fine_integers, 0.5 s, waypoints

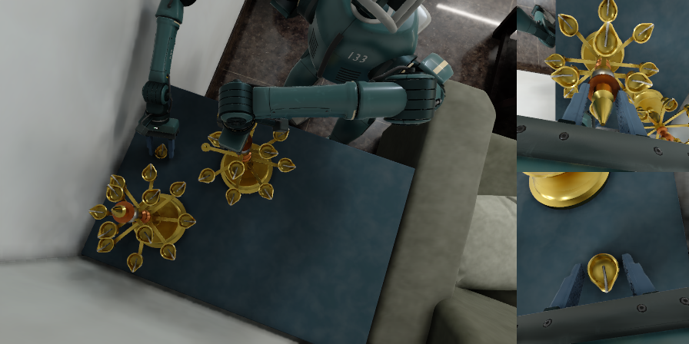R 635 -197 27, 51 40 -76, 62 -78 0, 54. L 464 23 334, 0 0 -100, 91 42 0, 38. Base. Camera 596 225 1120, -13 -15 -98, -74 68 0
63456,-19677,2729,-26007,-9032,-9515,5402,46402,2262,33422,16863,26477,12,3765,0,0,0

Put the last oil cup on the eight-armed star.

63472,-19697,2714,-26009,-9029,-9519,985,46407,2265,33418,16864,26478,10,0,8,2,1
